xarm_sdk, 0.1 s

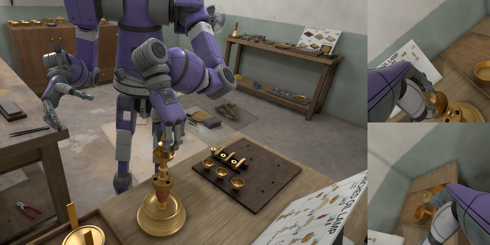R 395 -120 1044, 44 85 -29, 77 -52 -35, 96, tips 15 -12 123, 21 106 124, 4 106 125, -13 107 122. L 498 149 1019, 0 -1 -100, -79 -61 0, 23, tips 14 -26 124, 24 -64 125, 6 -65 125, -10 -40 66. Base. Camera 1003 184 1365, -87 1 -49, -2 100 7
right.set_servo_cartesian([395.3, -119.6, 1044.0, -129.7, -62.5, 9.1])
right.set_gripper_position(850)
right.move_thumb(15.0, -12.0, 123.1)
right.move_index(21.1, 105.6, 124.2)
right.move_middle(4.0, 106.3, 125.3)
right.move_ring(-12.5, 106.7, 121.6)
left.set_servo_cartesian([497.9, 148.8, 1019.0, 179.9, -0.3, -52.3])
left.set_gripper_position(205)
left.move_thumb(14.1, -26.2, 124.5)
left.move_index(24.1, -64.0, 125.5)
left.move_middle(6.2, -64.8, 124.8)
left.move_ring(-9.9, -40.0, 65.7)
base.move(0.0, 0.0, 0.0)

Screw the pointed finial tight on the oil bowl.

right.set_servo_cartesian([395.4, -119.6, 1043.8, -129.7, -62.5, 9.1])
right.move_thumb(14.9, -12.0, 123.1)
left.set_servo_cartesian([497.9, 148.7, 1018.2, 179.9, -0.3, -56.1])
left.set_gripper_position(59)
left.move_thumb(15.6, -34.4, 122.4)
left.move_index(23.4, -61.2, 124.8)
left.move_middle(6.2, -64.1, 124.3)
left.move_ring(-9.9, -40.0, 62.7)
base.move(0.1, 0.0, 0.0)
